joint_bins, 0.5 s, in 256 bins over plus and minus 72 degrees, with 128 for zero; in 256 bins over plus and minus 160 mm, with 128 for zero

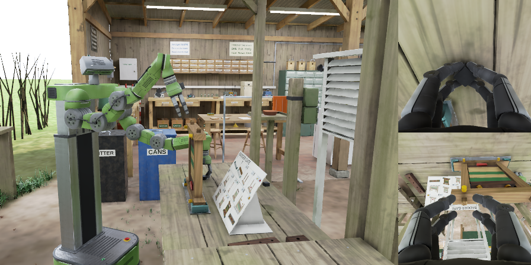R joints 3 87 34 14 127 156 -2, 699 -176 1188, 31 20 -93, -50 87 2, 31, tips 18 -24 147, 18 23 147, -18 24 146, -18 -24 147. L joints 8 35 24 44 133 129 -36, 642 282 717, 0 1 -100, 94 33 0, 4, tips 19 11 146, 18 -10 146, -18 -10 146, -18 13 146. Torso joints 543. Base. Camera 1330 -1566 1364, -36 92 -18, 93 37 1

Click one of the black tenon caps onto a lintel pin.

128 128 128 128 128 128 128 62 128 128 128 128 128 128 128 128 128 128 128 128 128 127 136 127 121 138 120 0 127 126 126 128 131 124 128 132 123 128 125 123 128 128 128 128
